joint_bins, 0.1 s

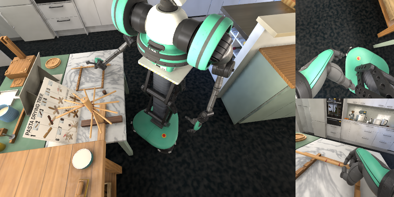R joints -30 20 26 75 -35 -62 146, 89 -681 818, 20 -52 -83, -69 -67 26, 0, tips 18 34 106, 19 55 108, 7 44 68, -10 41 61, -22 40 56. L joints -45 12 9 70 69 -25 6, -1 282 657, -5 -69 -72, -48 -62 62, 96, tips 15 12 123, 21 -106 124, 4 -106 125, -13 -107 122, -28 -104 102. Torso joints 455. Base. Camera 505 304 1718, -40 -35 -85, -62 79 -3

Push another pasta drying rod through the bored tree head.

127 131 127 138 133 119 122 0 128 128 128 128 128 128 128 128 128 128 128 128 128 128 128 128 128 128 128 129 128 127 255 128 128 128 128 128 128 128 128 128 128 128 128 128 128 128 128 128 128 128
